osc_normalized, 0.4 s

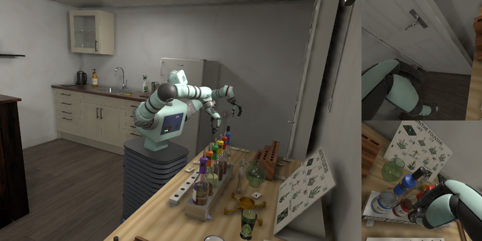R 449 -17 1088, 0 1 -100, 96 -26 -1, 8, tips 13 28 105, 18 48 106, 3 50 105. L 327 478 1072, 0 0 -100, -37 -93 0, 44, tips 13 -11 105, 18 -68 105, 3 -68 106. Base. Camera 1090 -1103 1448, -61 75 -25, 76 64 6

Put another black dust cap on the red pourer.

[0.390, -0.233, 0.321, 0.000, 0.000, 0.000, 1.00, 0.000, 0.000, 0.000, 0.000, 0.000, 0.000, 0.000, 0.000, 0.000, -0.001, -0.002, 0.001, 0.000, 0.000, 0.000, -0.11, 0.000, 0.000, 0.000, 0.000, 0.000, 0.000, 0.000, 0.000, 0.000, 0.000, 0.000, 0.000]
